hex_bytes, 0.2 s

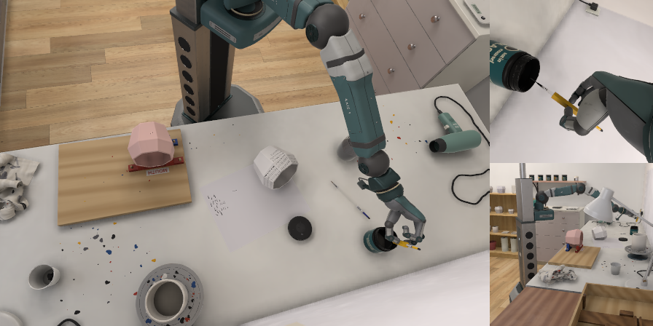R 506 726 91, -10 40 -91, 98 -12 -16, 3, tips 18 31 106, 19 55 108, 6 42 69. Base. Camera 891, 11 91 39, 99 -12 0

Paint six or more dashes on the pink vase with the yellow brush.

6B76747A686382C85FFC2800800800800800800800800800800800800
